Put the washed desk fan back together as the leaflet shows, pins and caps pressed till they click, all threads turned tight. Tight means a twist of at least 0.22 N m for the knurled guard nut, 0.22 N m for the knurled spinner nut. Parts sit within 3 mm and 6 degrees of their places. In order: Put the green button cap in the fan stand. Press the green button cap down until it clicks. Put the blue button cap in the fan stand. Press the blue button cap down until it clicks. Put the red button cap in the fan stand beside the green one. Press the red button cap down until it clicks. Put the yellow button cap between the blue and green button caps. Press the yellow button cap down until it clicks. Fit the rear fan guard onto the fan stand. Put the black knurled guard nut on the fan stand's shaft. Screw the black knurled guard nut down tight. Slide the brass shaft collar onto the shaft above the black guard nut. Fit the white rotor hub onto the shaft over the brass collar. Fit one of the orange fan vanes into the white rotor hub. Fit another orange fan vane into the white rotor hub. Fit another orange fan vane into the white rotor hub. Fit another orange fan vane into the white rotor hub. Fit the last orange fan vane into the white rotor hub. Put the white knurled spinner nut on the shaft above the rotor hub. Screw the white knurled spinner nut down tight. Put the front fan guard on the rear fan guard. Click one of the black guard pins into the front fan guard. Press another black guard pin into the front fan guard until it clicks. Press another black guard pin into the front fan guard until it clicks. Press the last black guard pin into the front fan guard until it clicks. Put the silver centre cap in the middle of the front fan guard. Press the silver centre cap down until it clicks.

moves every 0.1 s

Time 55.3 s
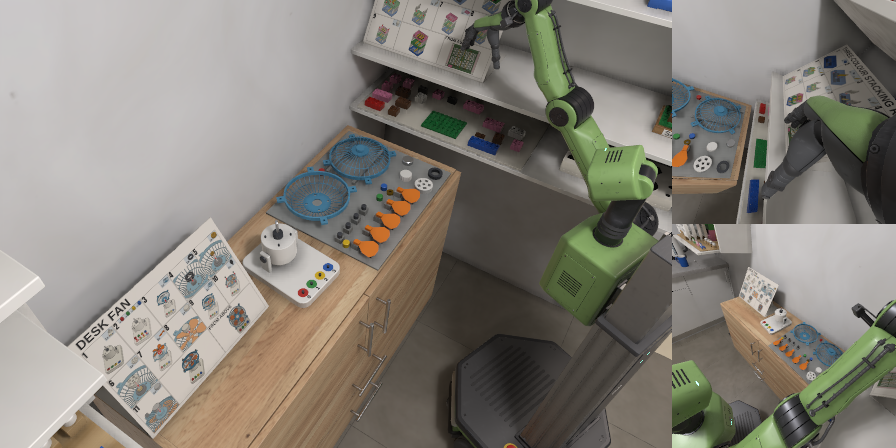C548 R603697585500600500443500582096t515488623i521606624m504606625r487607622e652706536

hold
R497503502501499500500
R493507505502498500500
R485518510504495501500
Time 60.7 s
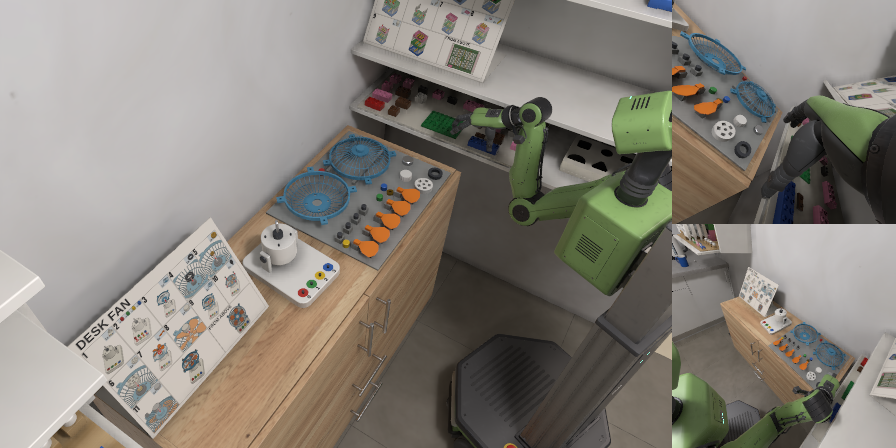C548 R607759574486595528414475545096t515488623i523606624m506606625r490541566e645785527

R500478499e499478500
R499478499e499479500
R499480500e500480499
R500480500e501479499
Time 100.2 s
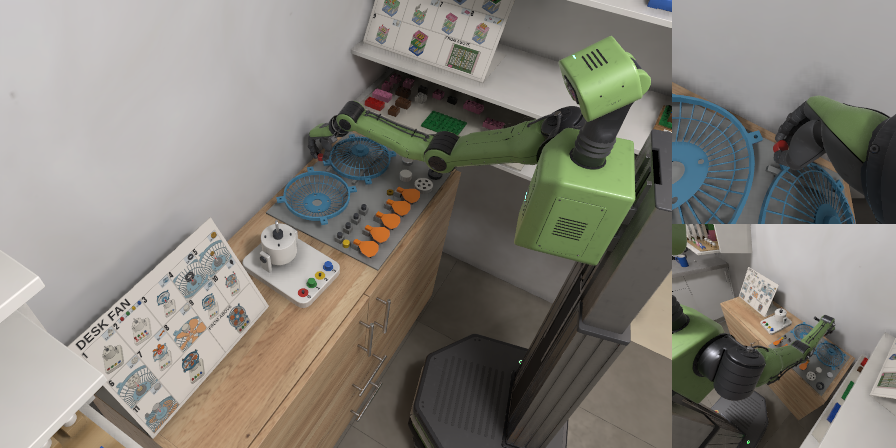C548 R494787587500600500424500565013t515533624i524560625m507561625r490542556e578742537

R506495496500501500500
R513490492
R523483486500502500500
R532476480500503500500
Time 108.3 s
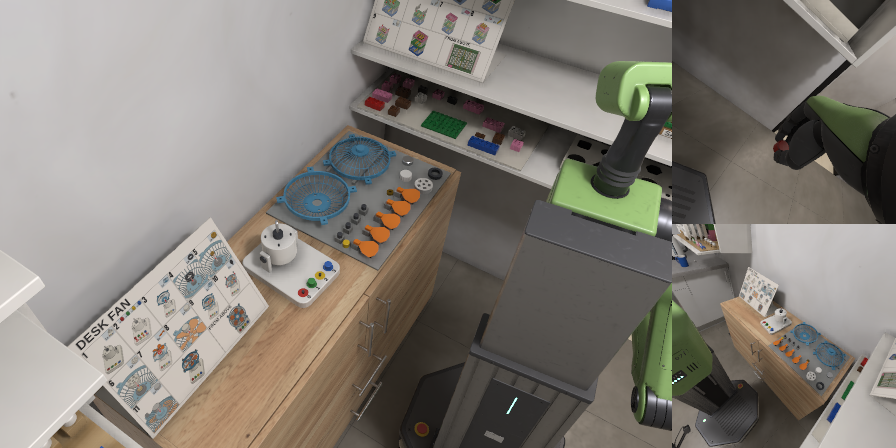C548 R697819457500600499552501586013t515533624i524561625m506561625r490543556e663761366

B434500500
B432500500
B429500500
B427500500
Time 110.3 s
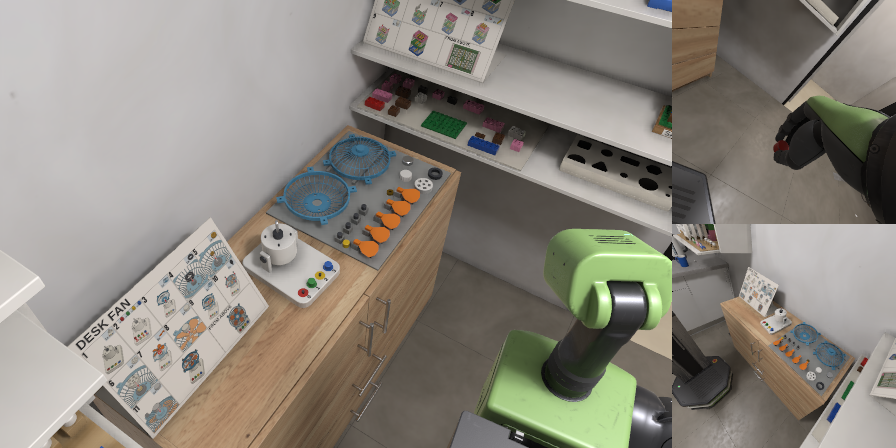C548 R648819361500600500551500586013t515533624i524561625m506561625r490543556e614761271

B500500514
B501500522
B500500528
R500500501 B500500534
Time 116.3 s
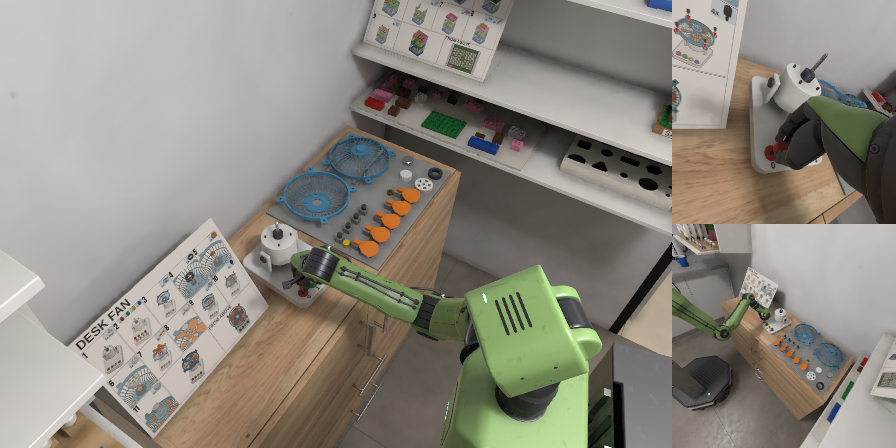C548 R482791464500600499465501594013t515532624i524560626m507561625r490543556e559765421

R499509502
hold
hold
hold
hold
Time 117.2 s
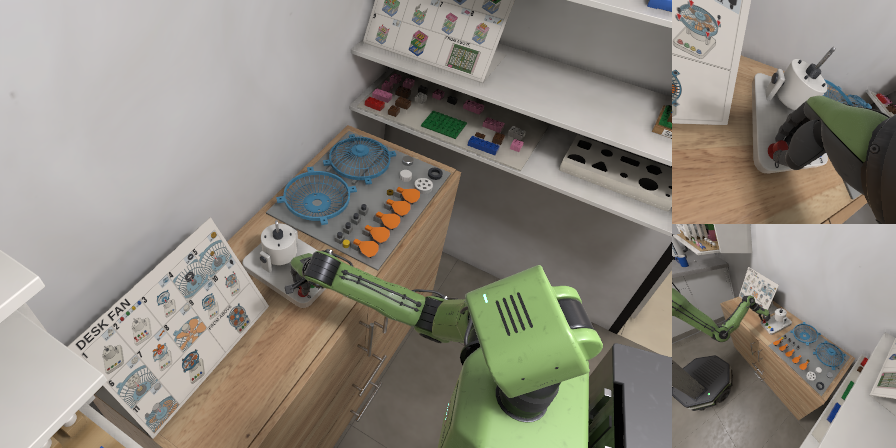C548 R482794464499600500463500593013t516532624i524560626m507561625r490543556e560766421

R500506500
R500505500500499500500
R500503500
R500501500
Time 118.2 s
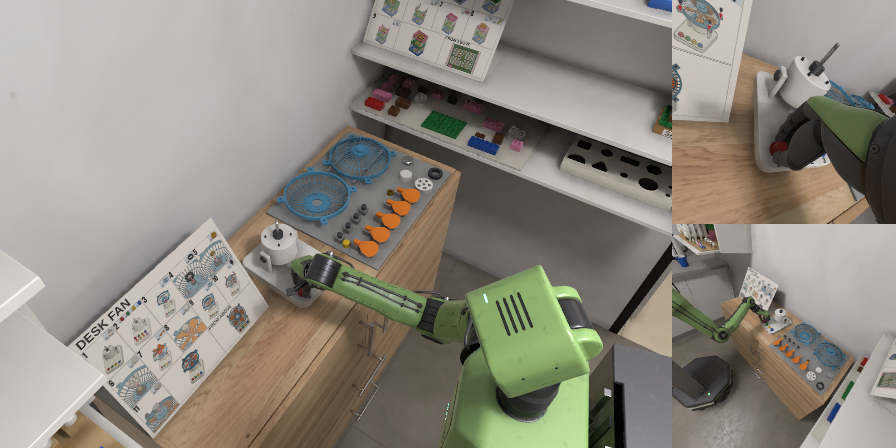C548 R482796464499600500462499593016t515531625i524561626m507561625r490543556e561767420

Rt500497500i500504500m500504500
Rt500495500i500507500m500505500r500499502
Rt500496500i500505500r500498506
Rt500498500r500497507
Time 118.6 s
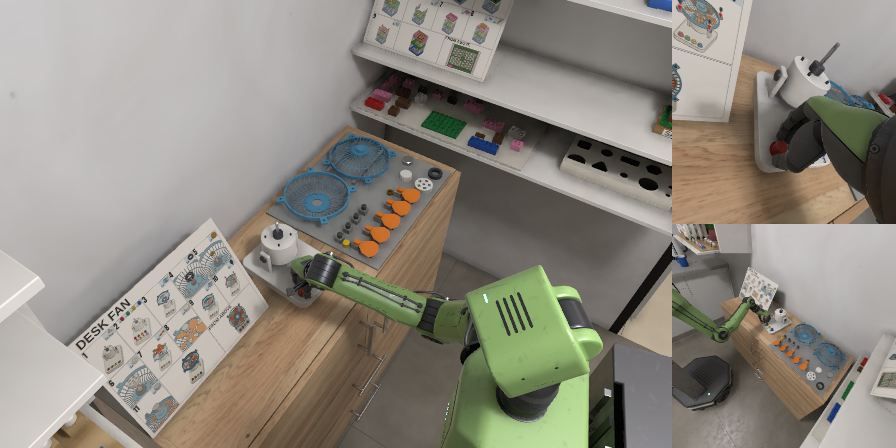C548 R482796464499600500462499593027t515526625i524567626m507567625r490542558e561767420

Rm499501500r500498506
Rr500499504
Rr500500503
hold
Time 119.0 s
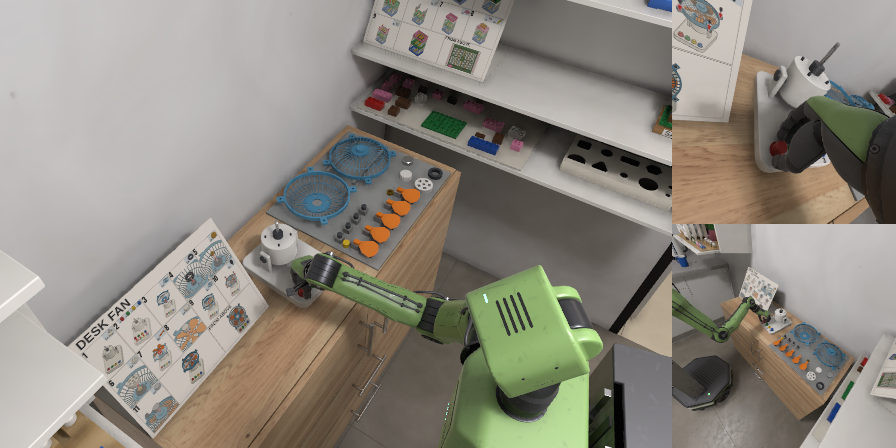C548 R482796464499600500462499593028t515525625i524568626m506568625r490540565e561767420

hold
hold
R500497500
R500492500500501500500
R501490499
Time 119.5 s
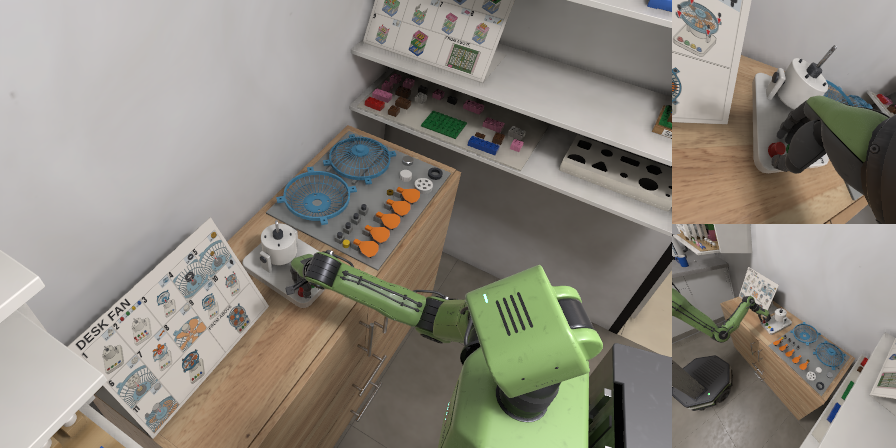C548 R482794464499600500463499593028t515525625i524568626m506568625r490540566e561766420

R503491496500501500500
R506494493
R509497490500501499500
R509500491
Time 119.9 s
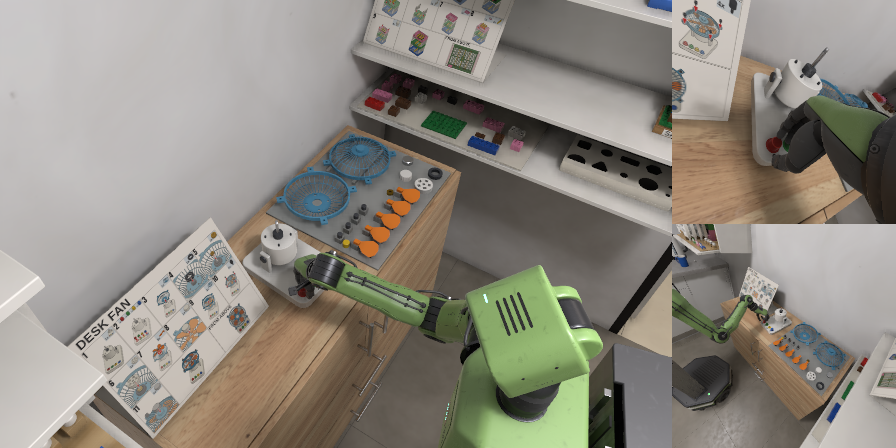C548 R485792461500600500464500593028t515525625i524568626m506568625r490540566e563766420

R506502494500500499500
R502503497
R500504499500499500500
R499506500
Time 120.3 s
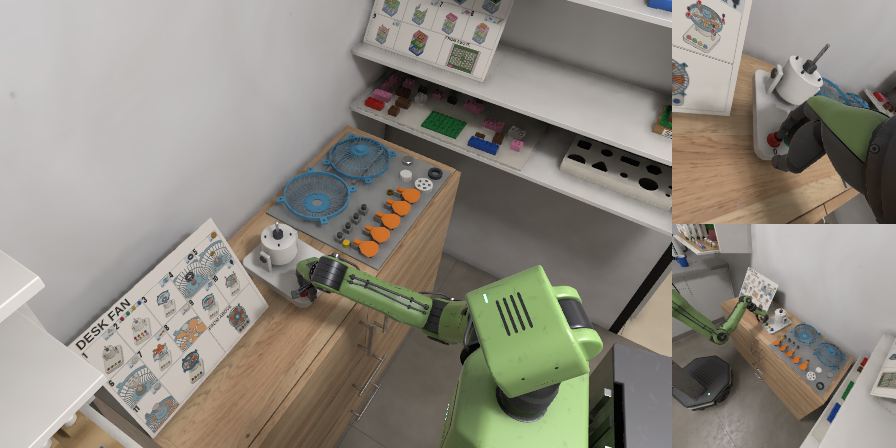C548 R486793460500600500463499593028t515525625i524568625m506568625r490540566e564767420

R500507500500499500500
R501509499
R501511499499499499500
R501513499
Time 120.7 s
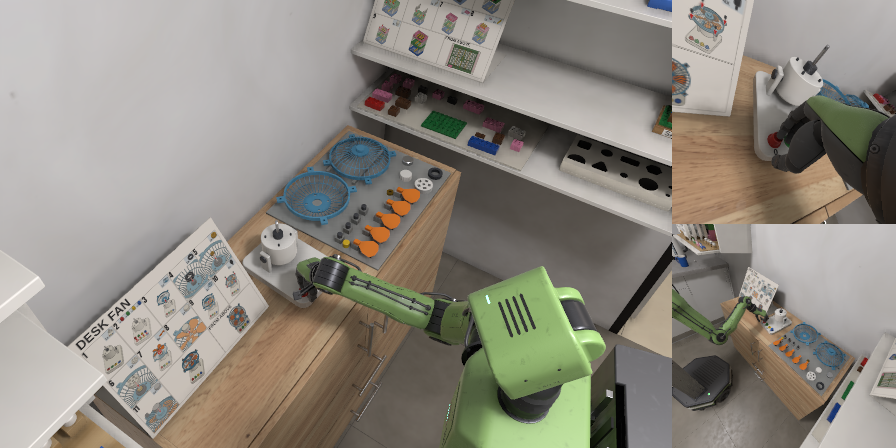C548 R486793460498600502462498592027t515525625i523567625m506568625r490540566e565767420

R501515499499499498500
R501516499
hold
hold
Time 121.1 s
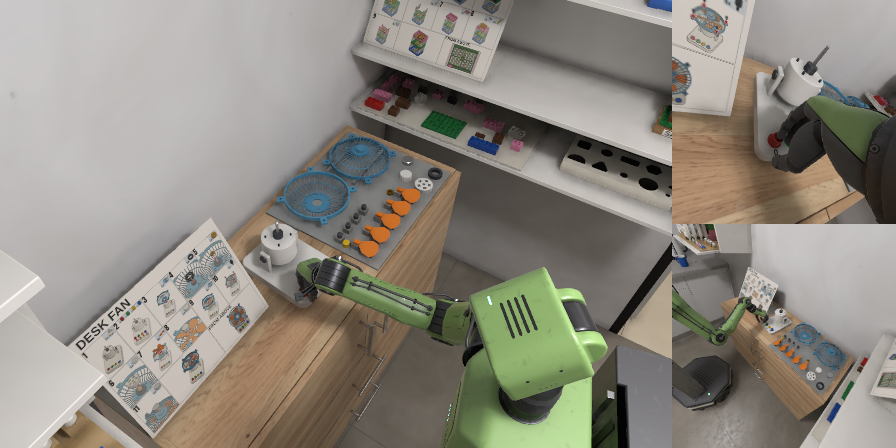C548 R486794460497600502461497592027t515525625i523567625m506568625r490540566e566767420

R501511498i501502501
R501506498497501497500
R500502498498502497500
R500498499498502498500i501501501
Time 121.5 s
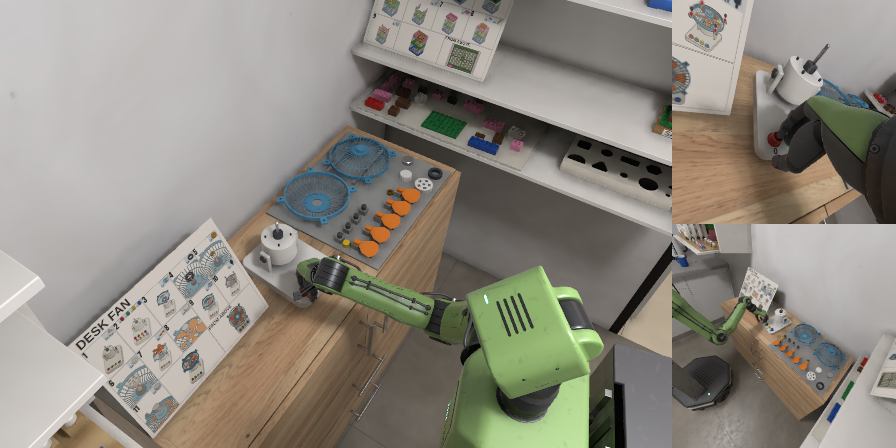C548 R486793460499600501463499593028t515525625i524568625m506568625r490540566e565767420

R500492498499502499500i501501501
R501487498499503499500i500500501
R503485497i499499500
R504487496500502500500
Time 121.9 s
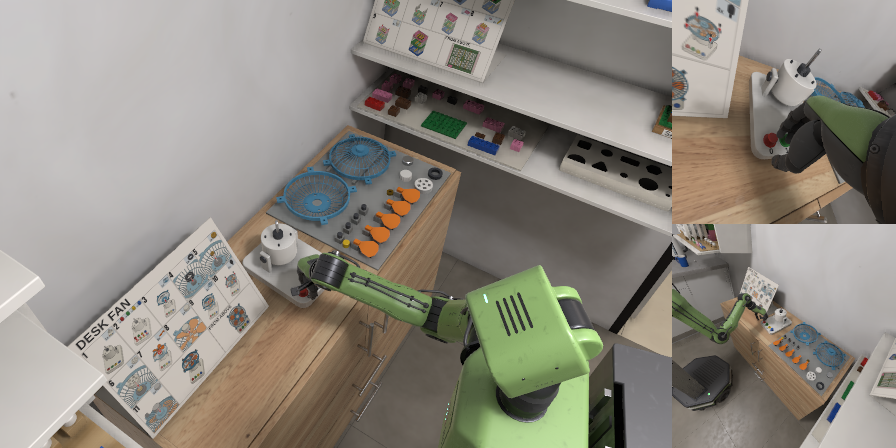C548 R487788459500600500466500594028t515525625i524569626m506568625r490540566e564767421

R503492497
R502497498
hold
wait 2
R499500500
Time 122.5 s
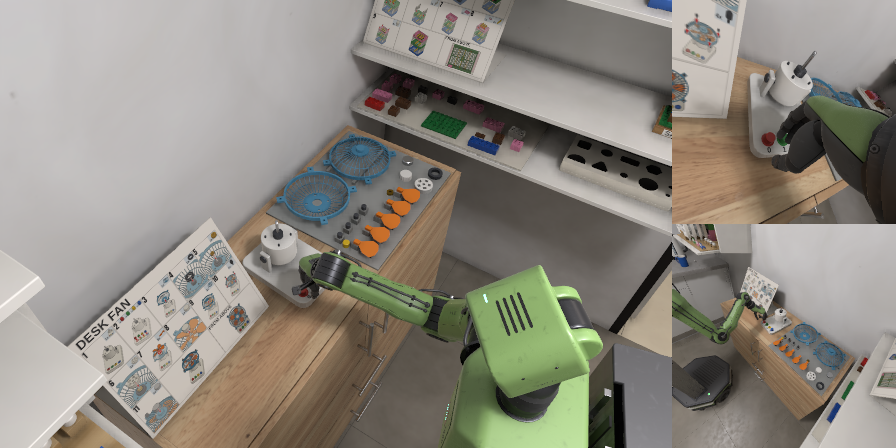C548 R488787458500600500466500594028t515525625i524568626m506568625r490540566e564766421

Rt500499500i500502500m500499500
Rt500492502i499511502m499492496
Rt499478501i496524501m499479477
Rt500469499i496531498m500477461
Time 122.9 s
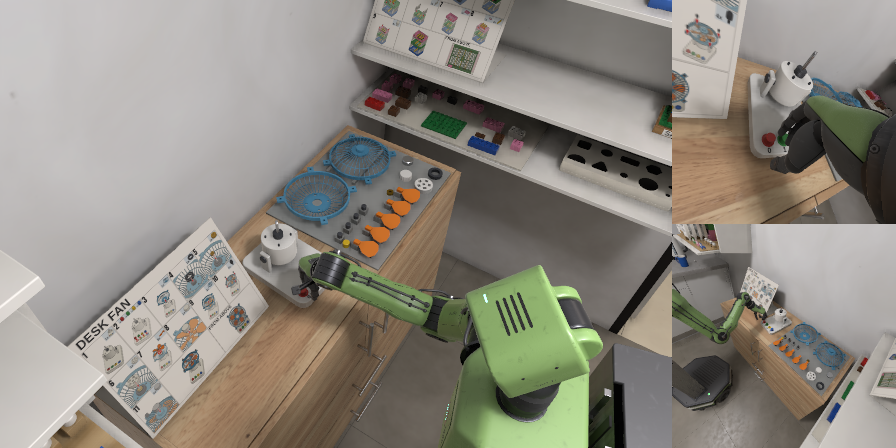C548 R487787458500600500466500594037t515517626i522580628m505557618r490540566e564766421

Rt500471497i494526496m501488460
Ri495515497m501496473
hold
Rm500499495
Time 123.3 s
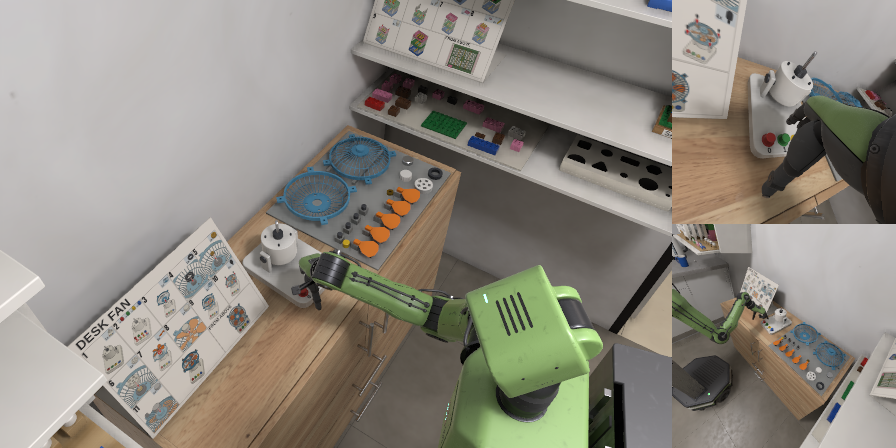C548 R487787458500600500466500594071t515489623i516605624m506544576r490540566e564766421

hold
hold
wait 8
R501502508500504500500t500506502i499498501
R503503518499508499500t500515501i499489501
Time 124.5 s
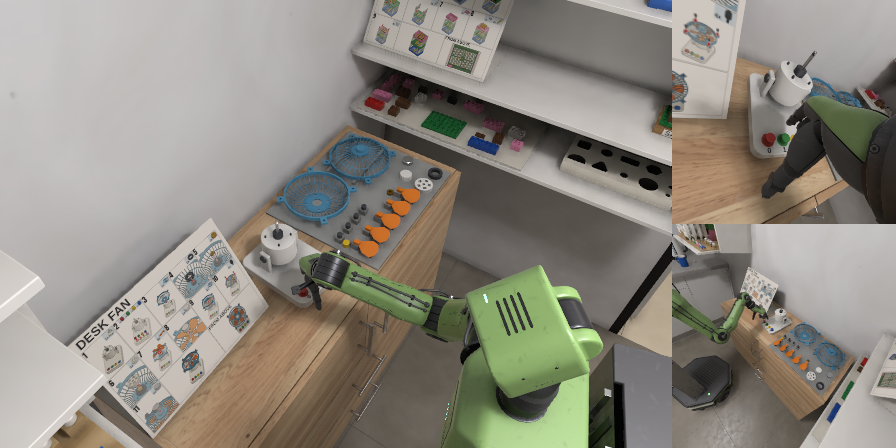C548 R488787460500600500468500595070t515489623i515604624m506543574r490540566e564766421

R507505533499515499500t500515501i499488501
R512507547499522499500t500511500i500488500
R518506557499528499500t500510500i500489500
R524503560500530499500t500512500i500489500
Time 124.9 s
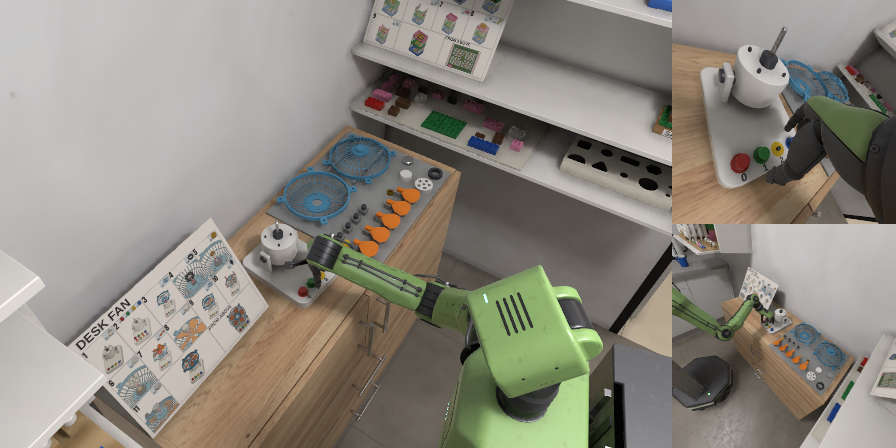C548 R492790477501600498498502600045t515505625i515588625m506543574r490540566e560760429

R530500559501531500500t500512500i500488500
R535499556501531500500t500510500i500489500
R538499550502530500500t500509500i500488500
R537500542502526501500t500508500i500494500
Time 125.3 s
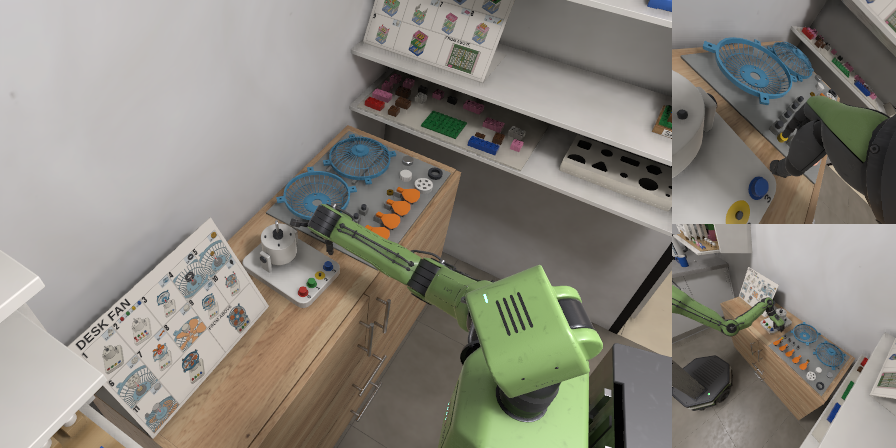C548 R504790498501600498536502593027t515518625i515575626m506543574r490540566e557751438

R528503529502518501500t500503500i500494500
R517505516501509500500t500504500
R509505505501504500500t500503499i500495499
R503501501501501500500t501509498i501491498m500500498r500500498
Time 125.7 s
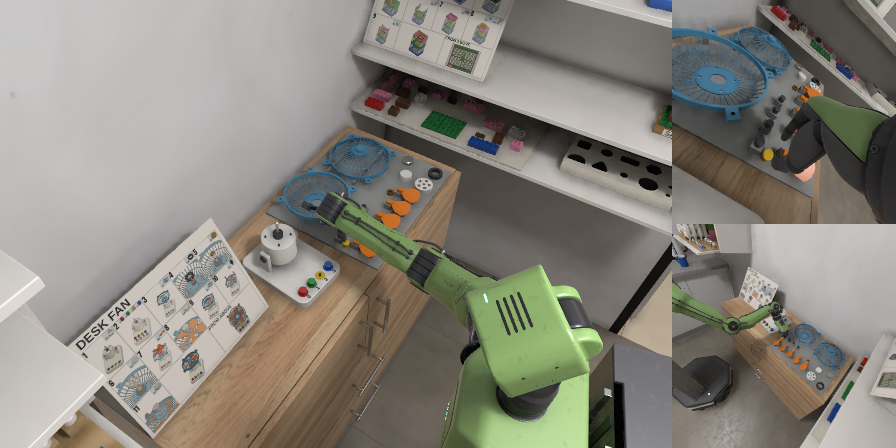C548 R514792509500600500557500582016t515525625i515568626m506543574r490540566e557747440

Rt500501500i500500499m500501500r500500501
Ri500503500m500500501r500500501
hold
hold
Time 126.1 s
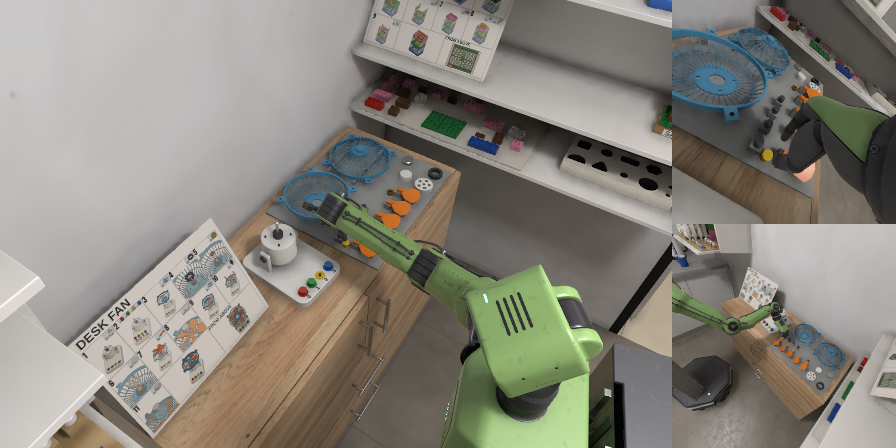C548 R514792509500600500557500582014t515526624i516567625m506544574r490540566e557747440

R500500499
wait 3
R497504500500497500500
R495509500500494500500
R496513500500493500500
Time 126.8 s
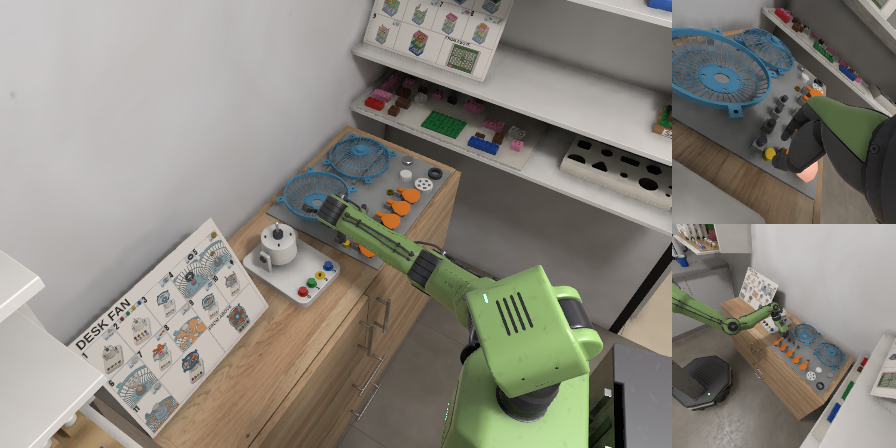C548 R513794509500600500553500585015t515526625i516568625m506543575r490540566e557748440

R498514500500494500500
R499515499500495500500
R499514499500496500500
R500512499500496500500
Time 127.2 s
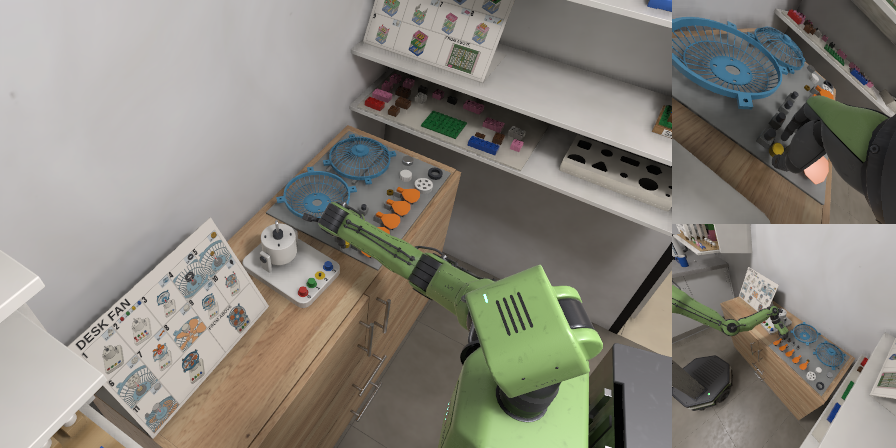C548 R512799509500600500547500588015t515526625i516568625m506543575r490540566e558750438

R500509500500497500500
R500505500
hold
hold
R500500500t500505500i499498501
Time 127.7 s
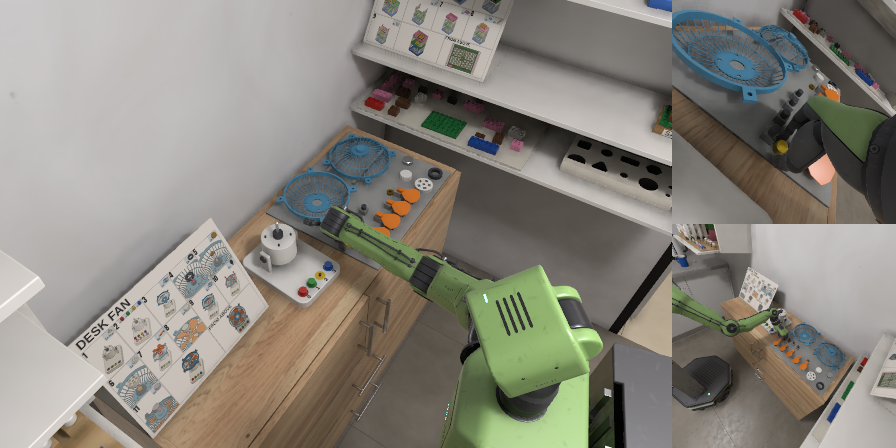C548 R512803509500600500544500590015t515526625i516568625m506543575r490540566e558751438

Rt500506500i499497501
Rt500506500i500496500
Rt500505500i501493500
Rt500505500i501493500
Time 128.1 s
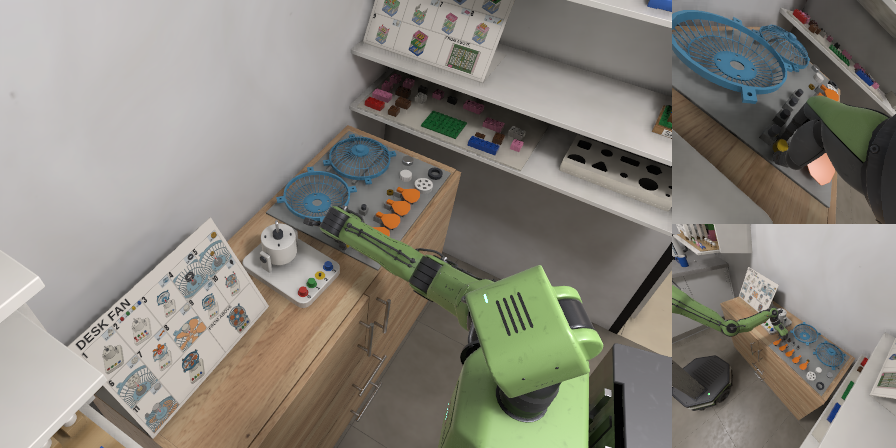C548 R512803509500600500544500590008t515531625i515566626m506543574r490540566e558751438

Rt500502499i500497499
Rt501507497i501493497m500500498r500500498
Rt501512496i501489496m500500497r500500497
R499499500t501514495i501488496
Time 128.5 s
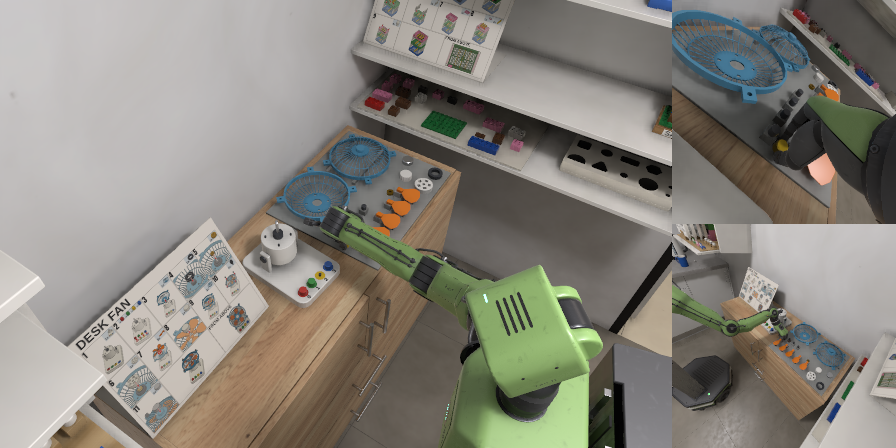C548 R512803509500600500544500590006t515532624i515563625m506543573r490540564e558751438

R499493500500502500500t501513496m500500497r500500497
R499485499500504500500m500500497r500500497
R496472498500505500500m500500497
R492463494m500500497r500500497
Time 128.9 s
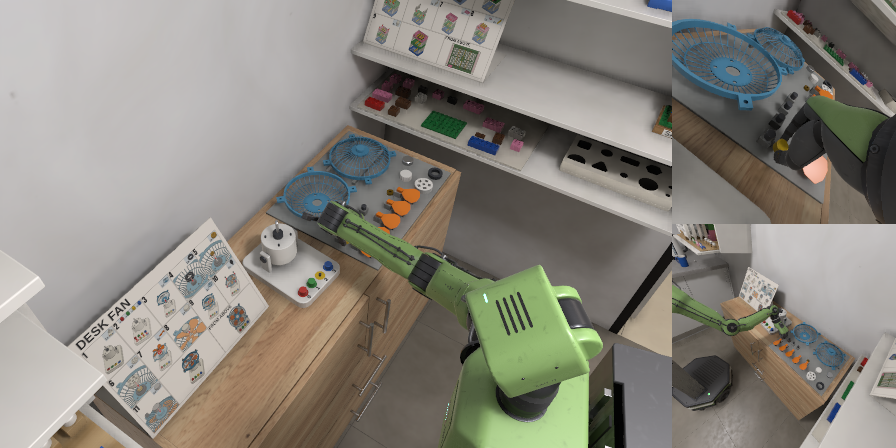C548 R512797509500600500548500587006t515533624i515563625m506544569r490540561e557749439

R480464484499494499500
R469472473498485499500m500500497r500501497
R463483467498478499500
R464491466498475499500m500500497r500501498
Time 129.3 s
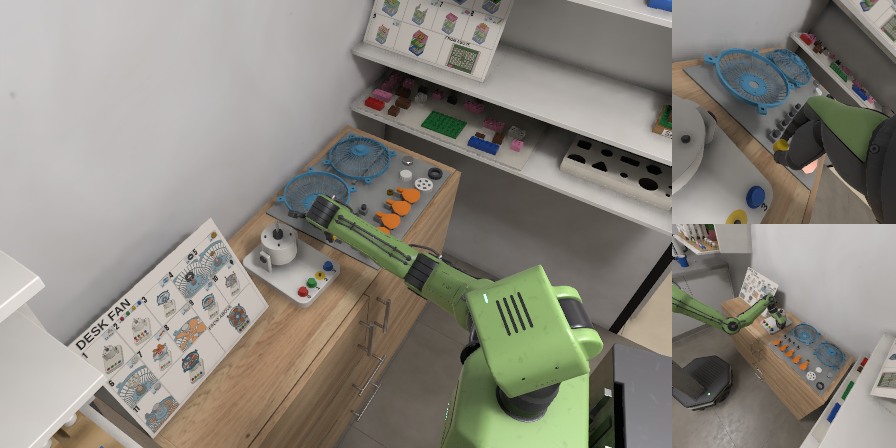C548 R500784499501600498532502595006t515533624i515563625m506544566r490541558e555750438

R473497473499480499500
R483499482499487500500
R491500491500494500500i502488496m500501498r500501499
hold
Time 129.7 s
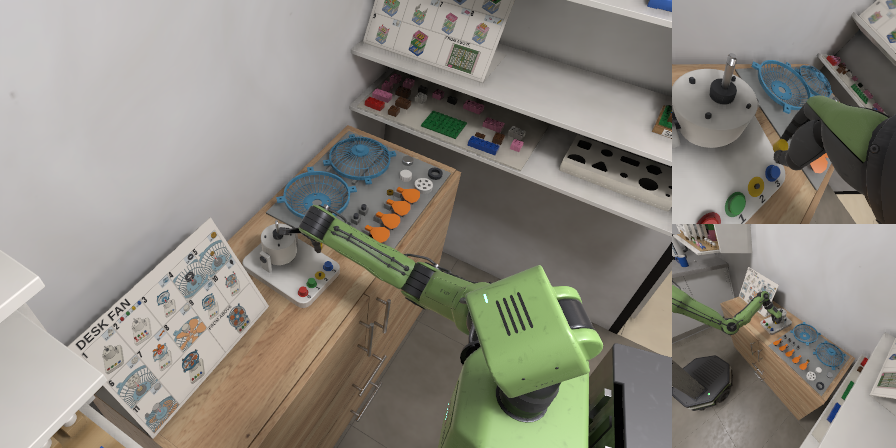C548 R493783491502600497511502599006t515533624i515563625m506544564r490542557e553753434

hold
hold
hold
B500500490
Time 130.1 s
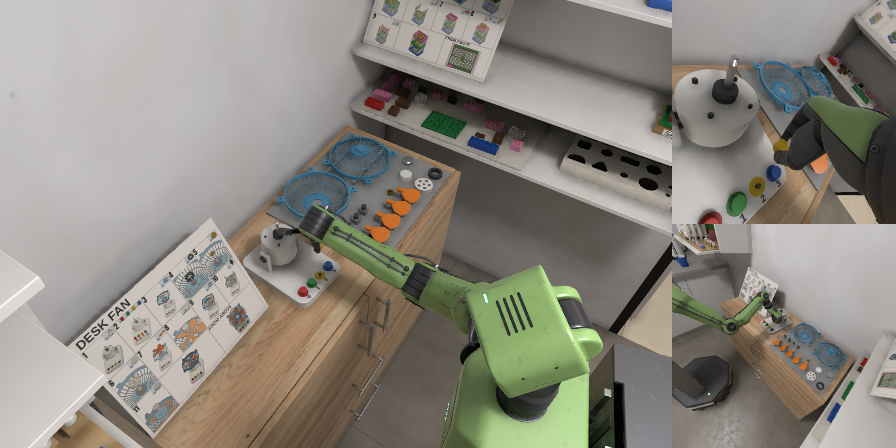C548 R492783491502600497511502599006t515533624i515563625m506545563r490542556e553753434

B500500473
R502500501 B500500459
B500500460
B500500474
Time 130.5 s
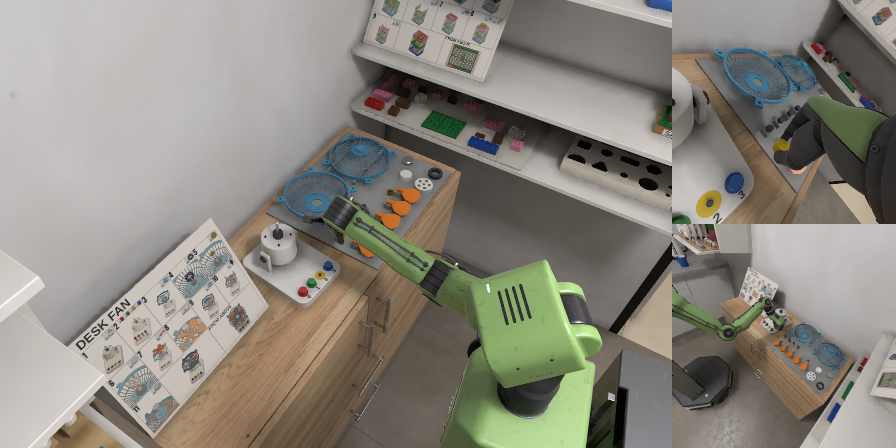C548 R511783499502600497521502598006t515533624i515563625m506545563r490542556e564753436

hold
R497499499500500500500
hold
hold
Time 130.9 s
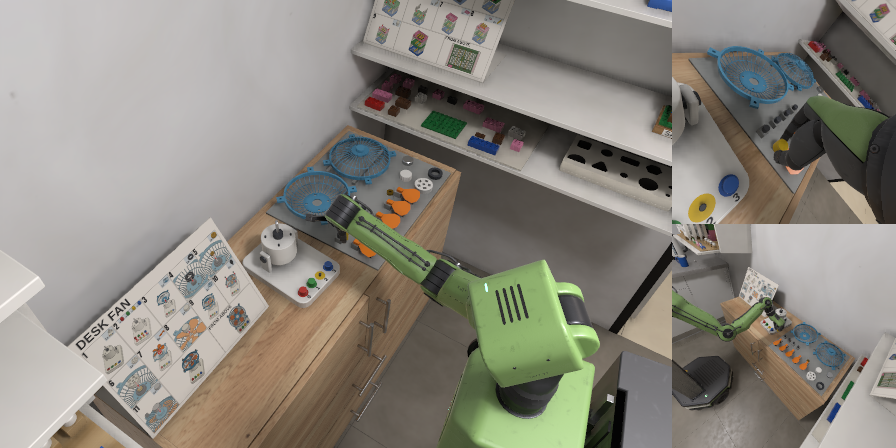C548 R511783499502600497522502598006t515533624i515563625m506545563r490542556e565753436

hold
R496501496500497500500
R490503490500494500500
R483505482500488500500
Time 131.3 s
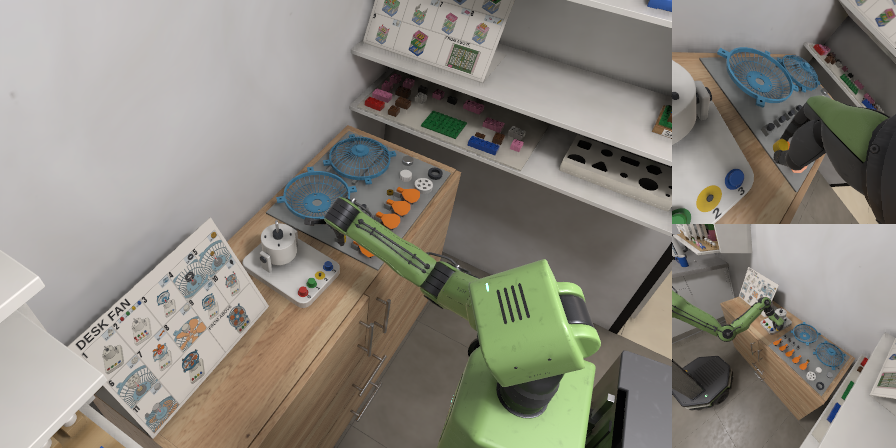C548 R509784497502600497518503598006t515533624i515563625m506545563r490542556e565754435

R477507474500483501500
R472508467501479501500
R471509463501477501500
R475511467501479501500
